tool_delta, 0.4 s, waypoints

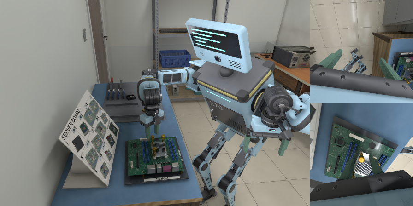R -18 641 857, 0 100 0, 75 0 67, 44. L 387 526 601, 1 100 0, -99 1 17, 110. Base. Camera 751, 0 48 88, 100 1 0

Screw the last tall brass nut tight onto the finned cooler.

R641518472500500470500 L500500500 B500500500
